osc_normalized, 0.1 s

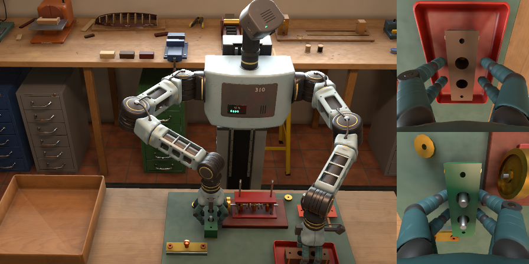R 462 -133 908, 0 1 -100, 0 100 1, 34, tips 19 -25 130, 19 26 131, -19 26 131, -19 -25 130. L 614 159 915, 0 0 -100, 100 -2 0, 54, tips 19 35 131, 19 -35 131, -19 -35 131, -19 35 131. Base. Camera 1526 -147 2026, -81 -2 -59, -2 100 0

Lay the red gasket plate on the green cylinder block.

[0.000, 0.001, 0.122, 0.000, 0.002, 0.084, 0.65, 0.000, 0.000, 0.000, 0.000, 0.000, 0.000, 0.000, 0.000, 0.000, 0.000, 0.000, 0.000, -0.063, 0.021, 0.076, 0.000, 0.000, 0.000, -0.18, 0.000, 0.022, 0.000, 0.000, -0.021, 0.000, 0.000, -0.021, 0.000, 0.000, 0.022, 0.000, 0.000, 0.000, 0.000]
